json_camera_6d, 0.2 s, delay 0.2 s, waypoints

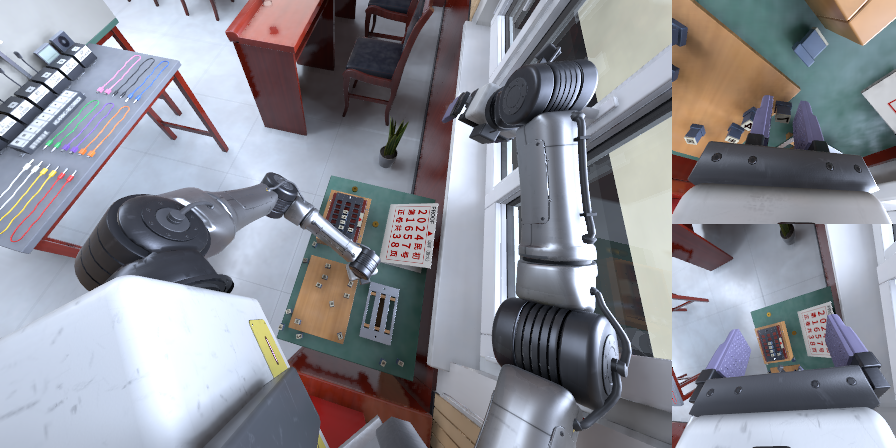R 286 -212 470, 5 -22 97, 91 40 5, 94. L 85 182 829, 0 37 93, 97 -23 10, 28. Base. Head 57 68. Camera 874, 0 -37 -93
{"right": {"position": [0.286, -0.212, 0.470], "rotation": [0.404, -0.888, -0.218, 0.913, 0.404, 0.046], "gripper": 0.094}, "left": {"position": [0.085, 0.182, 0.829], "rotation": [-0.250, -0.898, 0.361, 0.968, -0.231, 0.095], "gripper": 0.028}, "base": [0.000, 0.000, 0.000], "head": [0.998, 1.188]}

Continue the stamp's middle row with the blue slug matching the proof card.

{"right": {"position": [0.286, -0.212, 0.469], "rotation": [0.408, -0.887, -0.216, 0.912, 0.408, 0.047], "gripper": 0.094}, "left": {"position": [0.085, 0.183, 0.830], "rotation": [-0.249, -0.898, 0.363, 0.969, -0.230, 0.095], "gripper": 0.007}, "base": [0.000, 0.000, 0.000], "head": [0.990, 1.187]}
